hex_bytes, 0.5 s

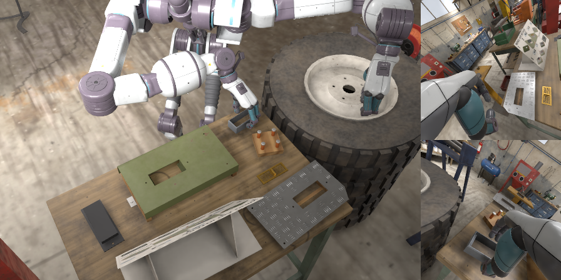R 130 1212 1055, 1 100 -1, 63 -2 -77, 63, tips 22 16 153, 30 99 155, 6 100 154. L 463 931 846, 0 100 0, 19 0 98, 9, tips 24 -37 134, 26 -79 136, 9 -55 93. Base. Camera 1255, 0 79 61, 100 0 0

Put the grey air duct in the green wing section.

8007FD80D8008008009637FF86280080078B7FF80078C804800800800800800800ED8800800800800800800800800800800800800
